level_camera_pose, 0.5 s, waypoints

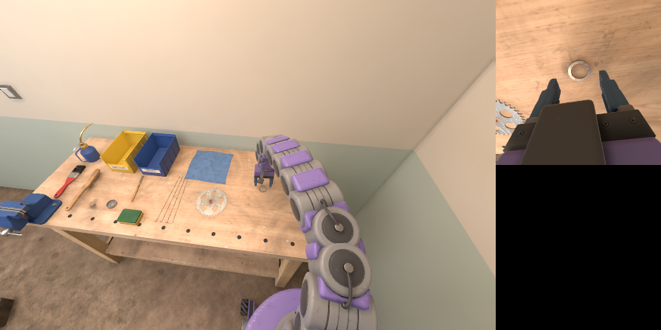R 81 826 608, 0 100 0, 100 0 -9, 67. Base. Head 5 48. Camera 879, 0 75 67, 100 0 0
R520706402500600500600500491067 B500500500 E500500

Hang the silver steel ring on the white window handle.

R521717401500600500600500491067
